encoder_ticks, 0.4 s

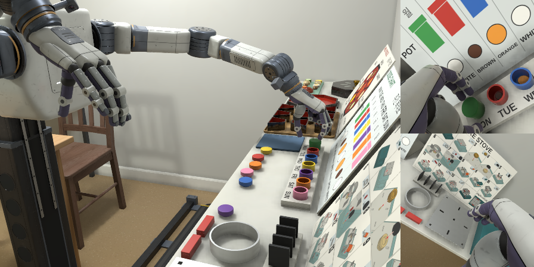R joints 85 80 -59 126 -101 86 -136, 460 -333 301, 0 0 -100, 100 0 0, 96, tips 15 -12 123, 21 106 124, 4 106 125, -13 107 122, -28 104 102. L joints 81 43 -94 67 67 -46 36, 728 309 68, 0 0 -100, -100 0 0, 44, tips 15 -17 124, 24 -76 125, 6 -76 125, -10 -42 61, -22 -40 55. Torso joints 688. Base. Camera 848 -796 459, -38 87 -33, 92 38 -5
3019,2959,1379,3480,897,3024,504,96,15,-12,123,21,106,124,4,106,125,-13,107,122,-28,104,102,2973,2532,979,2814,2809,1526,2453,44,15,-17,124,24,-76,125,6,-76,125,-10,-42,61,-22,-40,55,688,0,0,2048

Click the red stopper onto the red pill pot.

3020,2958,1379,3479,897,3026,503,96,15,-12,123,21,106,124,4,106,125,-13,107,122,-28,104,102,2983,2615,952,3092,2660,1445,2687,44,15,-17,124,24,-76,125,6,-76,125,-10,-41,65,-21,-39,59,687,0,0,2048
